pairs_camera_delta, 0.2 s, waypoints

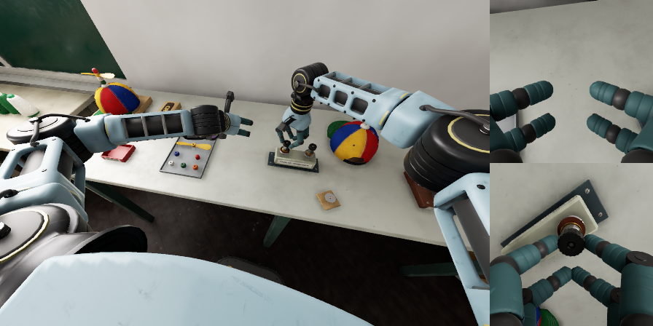R 164 -83 595, 0 58 81, -72 -56 40, 21, tips 18 -18 130, 19 19 130, -19 6 126, -19 -6 126. L -28 -143 605, 30 -19 93, 92 31 -23, 30, tips 19 23 109, 19 -23 109, -19 -23 109, -19 23 109. Base. Head 17 54. Camera 544, 0 -58 -81

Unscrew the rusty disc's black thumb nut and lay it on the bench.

R: position x=+0 y=+0 z=-1 rotation rx=+0.0 ry=+0.0 rz=+0.1 grip=-15 thumb thumb_x=+0 thumb_y=+15 thumb_z=-5 index index_x=+0 index_y=-22 index_z=-9 middle middle_x=+0 middle_y=-8 middle_z=-3 ring ring_x=+0 ring_y=+8 ring_z=-3 | L: position x=+0 y=+0 z=+0 rotation rx=+0.0 ry=-0.1 rz=+0.0 grip=+1 thumb thumb_x=+0 thumb_y=+0 thumb_z=+0 index index_x=+0 index_y=+0 index_z=+0 middle middle_x=+0 middle_y=+0 middle_z=+0 ring ring_x=+0 ring_y=+0 ring_z=+0 | base forward=+0 left=+0 turn_left=+0.0 | head pan=-0.1 tilt=-0.2
